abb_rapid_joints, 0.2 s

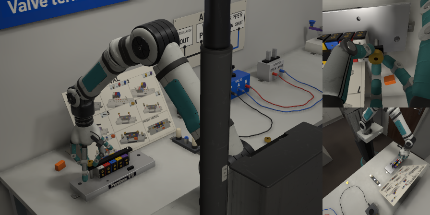R joints -7 34 97 0 49 -24, 618 69 94, 0 0 -100, 86 51 0, 21, tips 0 -18 146, 94 -30 143, 11 15 146, -11 15 147, -98 -32 141. Torso joints 726. Base. Camera -527 703 935, 68 -57 -45, -66 -75 -3
MoveAbsJ [-6.9,34.2,96.9,0.0,49.0,-23.8], vmax, fine, tool0;
g_MoveTo 20.7;
Set_thumb [0.0,-18.4,146.3];
Set_index [93.9,-30.3,143.2];
Set_middle [10.6,14.8,145.8];
Set_ring [-10.6,15.1,146.8];
Set_little [-98.1,-31.9,141.3];
Set_torso [725.6];
Set_base [0.0,0.0,0.0];

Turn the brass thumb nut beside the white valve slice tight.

MoveAbsJ [-6.9,34.2,96.8,0.1,49.2,2.1], vmax, fine, tool0;
g_MoveTo 5.6;
Set_thumb [0.0,-9.2,141.5];
Set_index [91.5,-29.5,143.8];
Set_middle [6.9,10.4,143.0];
Set_ring [-6.1,5.7,141.8];
Set_little [-99.9,-32.0,140.3];
Set_base [0.0,-0.1,0.0];
